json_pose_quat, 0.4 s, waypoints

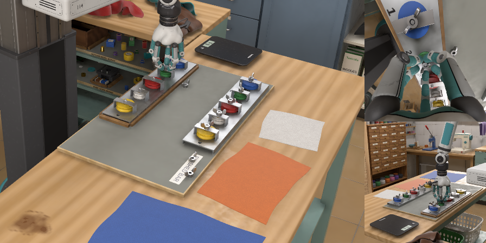R 386 129 71, 0 0 -100, 50 -87 0, 27, tips 0 -21 146, 15 -15 145, 14 17 146, -12 18 146, -21 -7 146. Camera 1429 -1388 997, -45 72 -53, 82 57 7
{"arm": {"position": [0.386, 0.129, 0.071], "rotation": [0.001, 0.966, 0.259, 0.002], "gripper": 0.027, "thumb": [0.000, -0.021, 0.146], "index": [0.015, -0.015, 0.145], "middle": [0.014, 0.017, 0.146], "ring": [-0.012, 0.018, 0.146], "little": [-0.021, -0.007, 0.146]}}

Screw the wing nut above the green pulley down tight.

{"arm": {"position": [0.388, 0.129, 0.071], "rotation": [0.000, 0.966, 0.258, 0.003], "gripper": 0.047, "thumb": [0.000, -0.031, 0.146], "index": [0.036, -0.008, 0.146], "middle": [0.019, 0.026, 0.146], "ring": [-0.018, 0.026, 0.146], "little": [-0.030, -0.010, 0.146]}}
